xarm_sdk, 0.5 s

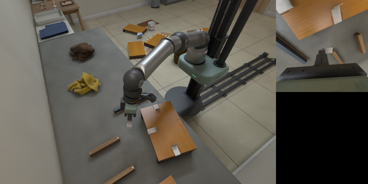R 754 260 920, 19 6 -98, 50 85 15, 0. Base. Camera 867 578 1496, -30 -57 -76, -86 50 -4
arm.set_servo_cartesian([754.1, 259.8, 920.0, 171.3, 7.9, 148.3])
arm.set_gripper_position(0)
base.move(0.0, 0.0, 0.0)

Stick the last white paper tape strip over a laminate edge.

arm.set_servo_cartesian([734.9, 273.3, 956.7, 172.9, 7.6, 170.3])
base.move(-0.2, 0.0, 0.0)
